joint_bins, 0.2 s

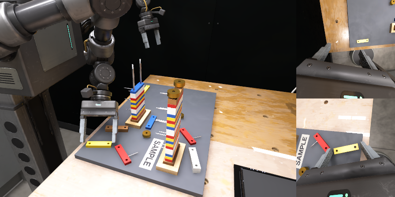R joints 113 -15 -134 131 -71 10 121, 356 -206 39, 11 -62 -78, -98 -19 1, 89. L joints 140 62 -117 134 -74 16 -43, 426 348 219, 27 -13 -96, -44 -90 0, 89. Torso joints 705. Base. Camera 612 -628 436, -19 86 -48, 98 21 -1

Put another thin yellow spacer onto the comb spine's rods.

126 128 127 128 128 125 130 157 128 128 128 128 128 128 128 206 128 128 128 128
